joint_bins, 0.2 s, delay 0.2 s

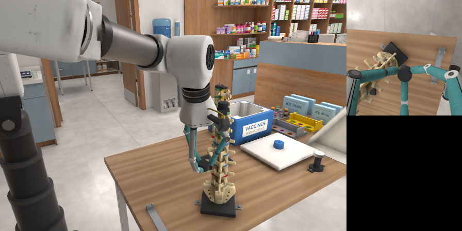R joints 61 93 -78 127 80 -60 -118, 433 -439 225, 22 14 -97, -88 46 -13, 25, tips 0 -18 199, 17 10 199, -15 9 200. Torso joints 455. Base. Camera 111 -860 566, 46 81 -36, 87 -50 -3

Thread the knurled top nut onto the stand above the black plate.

139 123 147 127 142 102 133 14 128 128 128 128 128 128 128 128 128 128 128 128 128
